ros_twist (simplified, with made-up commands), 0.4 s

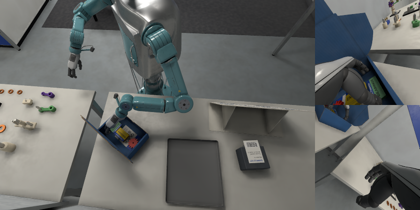R 474 -101 958, 20 -16 -97, 76 65 5, 52, tips 15 13 124, 22 80 125, 4 80 126. L 424 313 877, 10 -18 -98, -94 -34 -3, 79, tips 15 0 124, 21 -93 125, 4 -95 125. Base. Camera 332 747 1791, -19 -40 -90, -86 51 -5

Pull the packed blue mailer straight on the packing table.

right_twist: {linear: {x: 0.000, y: 0.000, z: 0.000}, angular: {x: 0.00, y: 0.00, z: 0.00}}
right_gripper: {position: 0.052}
right_thumb: {thumb_x: 0.000, thumb_y: 0.000, thumb_z: 0.000}
right_index: {index_x: 0.000, index_y: 0.000, index_z: 0.000}
right_middle: {middle_x: 0.000, middle_y: 0.000, middle_z: 0.000}
left_twist: {linear: {x: -0.006, y: -0.002, z: 0.117}, angular: {x: 0.00, y: 0.00, z: 0.00}}
left_gripper: {position: 0.078}
left_thumb: {thumb_x: 0.000, thumb_y: 0.000, thumb_z: 0.000}
left_index: {index_x: 0.000, index_y: 0.000, index_z: 0.000}
left_middle: {middle_x: 0.000, middle_y: 0.003, middle_z: 0.000}
cmd_vel: {linear: {x: 0.000, y: 0.000}, angular: {z: 0.000}}
